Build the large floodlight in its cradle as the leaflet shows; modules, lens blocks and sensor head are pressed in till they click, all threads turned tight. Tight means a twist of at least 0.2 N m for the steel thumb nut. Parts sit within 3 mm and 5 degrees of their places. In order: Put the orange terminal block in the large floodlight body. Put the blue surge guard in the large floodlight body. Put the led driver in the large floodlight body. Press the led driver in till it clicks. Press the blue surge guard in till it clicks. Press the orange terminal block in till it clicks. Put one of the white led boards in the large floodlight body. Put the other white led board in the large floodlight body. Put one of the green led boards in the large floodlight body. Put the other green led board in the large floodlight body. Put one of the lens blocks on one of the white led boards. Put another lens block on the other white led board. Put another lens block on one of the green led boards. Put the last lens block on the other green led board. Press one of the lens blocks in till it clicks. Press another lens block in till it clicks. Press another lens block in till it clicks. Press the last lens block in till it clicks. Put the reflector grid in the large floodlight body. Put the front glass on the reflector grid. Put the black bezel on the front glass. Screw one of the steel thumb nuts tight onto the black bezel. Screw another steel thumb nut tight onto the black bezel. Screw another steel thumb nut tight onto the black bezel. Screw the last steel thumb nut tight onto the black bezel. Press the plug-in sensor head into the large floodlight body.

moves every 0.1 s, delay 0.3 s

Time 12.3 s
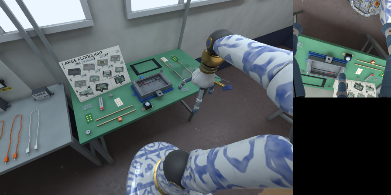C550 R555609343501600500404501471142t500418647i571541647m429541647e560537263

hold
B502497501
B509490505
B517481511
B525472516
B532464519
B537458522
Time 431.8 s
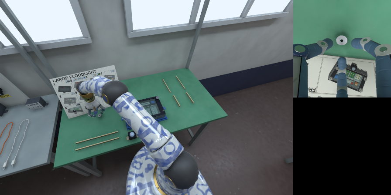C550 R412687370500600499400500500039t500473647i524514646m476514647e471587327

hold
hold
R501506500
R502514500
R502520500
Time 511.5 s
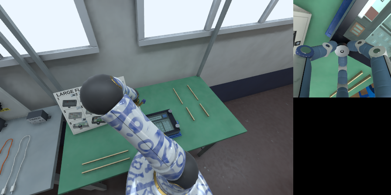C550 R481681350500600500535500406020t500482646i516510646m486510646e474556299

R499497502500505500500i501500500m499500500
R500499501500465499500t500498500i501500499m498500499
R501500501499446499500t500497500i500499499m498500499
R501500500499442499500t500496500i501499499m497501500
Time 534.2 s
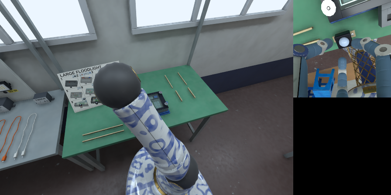C550 R482670350500600499585500448040t500472647i524514646m476515647e485546297

R500507496500492500500t500491500i508505500m492504500
R500507496500483500500t500486500i513507500m487507500
R501505497500474500500t500488500i511506500
R501504498501466500500
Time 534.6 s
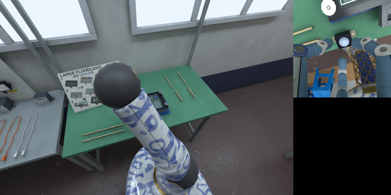C550 R482671350500600498586500449041t500471647i525514646m475515647e485547297

R500503498501461500500
R500503498500459500500
R500503498500458500500t500499500
R500503498500458500500
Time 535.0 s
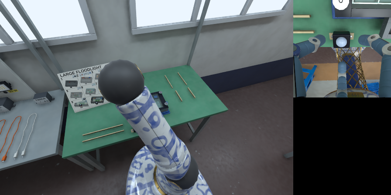C550 R482674348500600499599500484069t500457647i536521646m464521647e487546300

R501503498500458500500
R501503498501458500500
R500503498501458500500
R500504498500458500500
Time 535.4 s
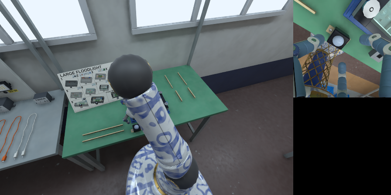C550 R482675347500600499589500546071t500456647i537521646m463522647e492545303

R500504498500459500500
R500504498500461500500
R500503497500463499500
R500503498500469499500
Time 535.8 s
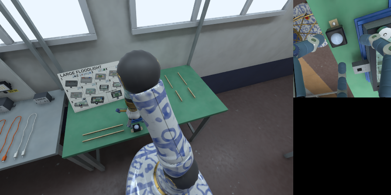C550 R482676347500600500543500590071t500456647i537521646m463522647e496545306

R500503498500475500500
R501504498500482500500
R501504498500489500500
R500502499500495500500
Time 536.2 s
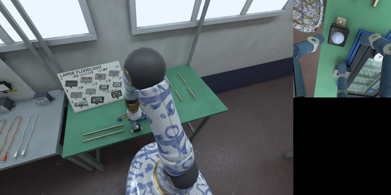C550 R482678346500600500490500599071t500456647i537521646m463522647e499545309

hold
hold
R500508500
R501517500
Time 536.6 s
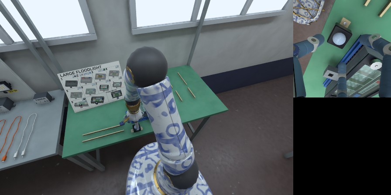C550 R482679345500600500471500596071t500456647i537521646m463522647e500545310

R502524500
R502526500
R501522500
R501515500
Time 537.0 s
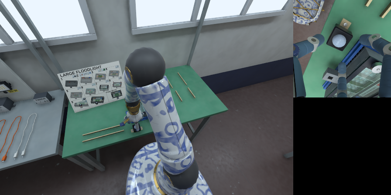C550 R482683345500600500471500596071t500456647i537521646m463522647e499547313

R500508499
hold
hold
hold
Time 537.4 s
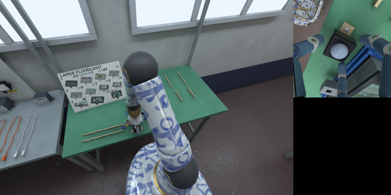C550 R482692345500600500471500596071t500456647i537521646m463522647e496553319

Rt500505500i496498500m505497500
hold
Rt500505500i496498500
Rt500505500i496498500m505497500
Rt500505500i496498500m505497500
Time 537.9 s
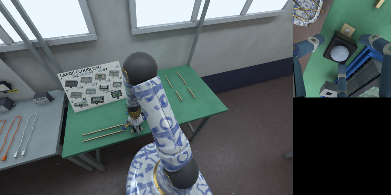C550 R482693345500600500471500596070t500457647i537521646m463521647e495554320

Rt500506500i496498500m505497500
Rt500506500i501500500m501500500
Rt500508497i490494497m511494496
Rt500523491i470483487m530483485
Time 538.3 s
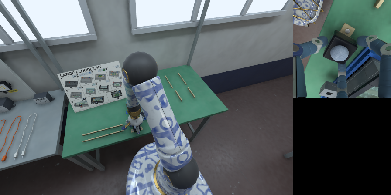C550 R482693345500600500471500596058t500464647i533519646m469518647e495554320

Rt500534482i455474471m544475470
Rt500537480i453474466m546474466
Rt500536480
Rt500535481i454475467m545476466
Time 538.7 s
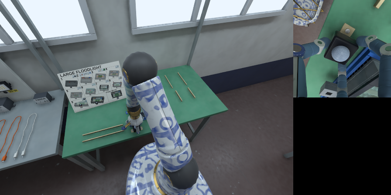C550 R482693345500600500471500596052t500468646i532518646m471517646e495554320

hold
hold
R500493500
R501485501
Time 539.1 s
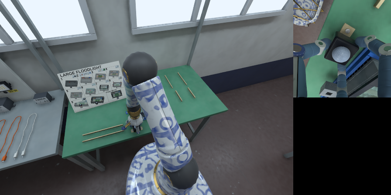C550 R482693345500600500471500596049t500470645i530517646m472515646e495554320

R503475501501500502500
R507467504501500503500
R520463510502499505500
R533466518504500507500
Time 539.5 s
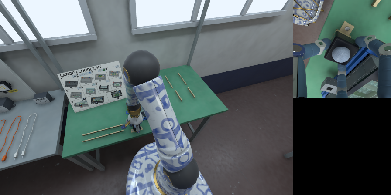C550 R483689345499600500471500596049t500470645i531517646m472516646e496552318

R542479524504500508500t500534482i453476467m546477467
R545493526504500508500
R541502524503500506500
R533505518502500504500
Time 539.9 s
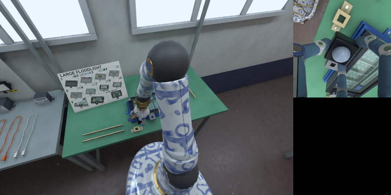C550 R492674351490599505471492595049t500470645i531517646m472516646e511542311

R522508512502500502500
R513510507
R505507503
Ri453476466m547478466
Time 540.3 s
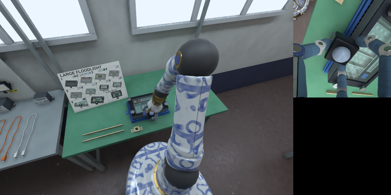C550 R508675360482598509472486595049t500470645i530517646m472516646e529543315

hold
hold
R500505500503502501500
R499509499505503501500
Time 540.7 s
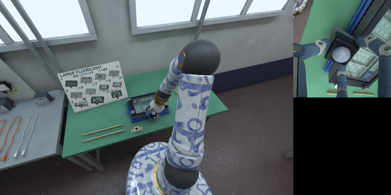C550 R510677362482598510472485595049t500470645i531517646m472516646e532545318

R500508498504503500500
R500505499
R500504499
R501502500
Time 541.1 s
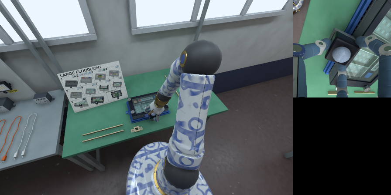C550 R510680361481597514475481595049t500470645i531517646m472516646e533545319

R502501499t500532483i452476465
R503501499
R502501499498500498500
R500500500497500496500
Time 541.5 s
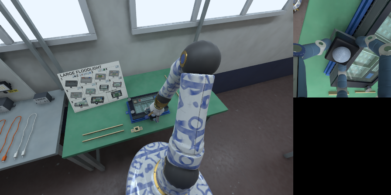C550 R510681361482597516475480595049t500470645i531517646m472516646e534546320

R499500501497500494500
R498501501496500492500
R497501501495500491500
R497501502495500491500
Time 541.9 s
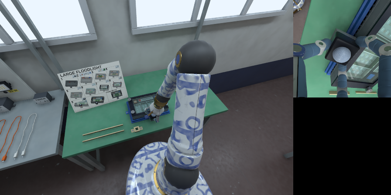C550 R510681361485598513475484595049t500471645i531518646m472517646e531546320

R497502502497500493500t500531484i451477464m547477465
R498502501499500496500
R498502501499500498500
R499503501
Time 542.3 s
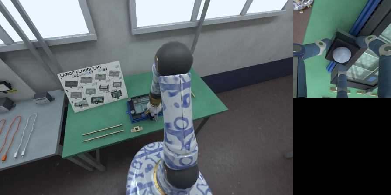C550 R509682362497600506473493596049t500471645i531518646m472517646e517547320

hold
hold
hold
R499505500
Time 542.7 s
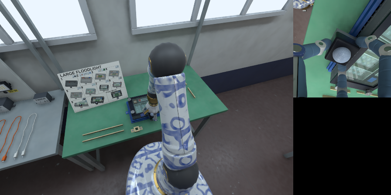C550 R509682362500600505473495596049t500471645i530518646m472516646e513548320

R499508500t500530485m548478465
R499509501
R499510501m547479466
Rt500533482i455473469m545474467
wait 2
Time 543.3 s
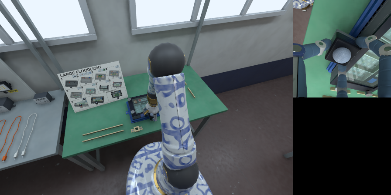C550 R509683362500600505473495596049t500471644i530518646m472517646e512548321

R499501501t500526488i464479480m537479478
R499502501t500509497i486492496m514492496
R499502500t500499500i500500501m500500501
R499500500i501501500m499501500
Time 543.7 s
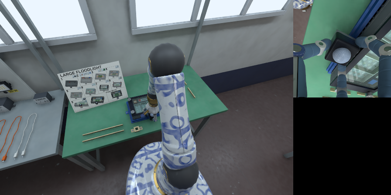C550 R509684362500600505473495596049t500471644i530518645m471516646e513549322

R499499500t500499500i501501500
R499497500t500499500i501501500m499501500
R499493500t500494500i504503500m496503499
R499487500t500487501i508505500m491506499
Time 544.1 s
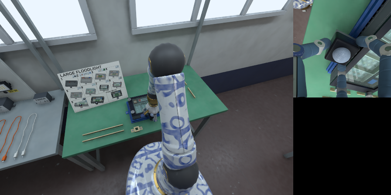C550 R509684362500600505473495596053t500468645i532519646m469517647e513549321

R500477500i507504500m491507499
R500468500i504502500m495504500
R500459500t500498501
R500455500t500499501m501499501
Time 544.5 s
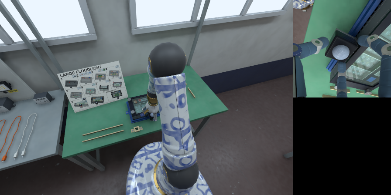C550 R509681362500600505473495596064t500462645i536521646m465519646e513547319

R500466499
R500482499
R500493501
hold
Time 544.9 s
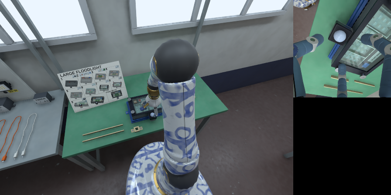C550 R509664362500600506473494596076t500455646i539523646m460523646e516539306

hold
R500500500500500501500
hold
R501500499500500500500
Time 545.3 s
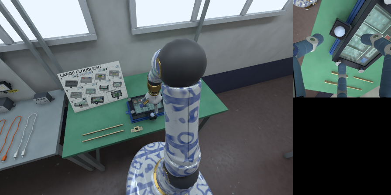C550 R509659362500600506473495596075t500454647i539523646m461523647e516537303

hold
R500500500
hold
hold
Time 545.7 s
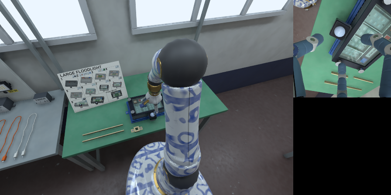C550 R509659362499600506473494596075t500454647i539523646m461523647e517537303

hold
hold
hold
hold
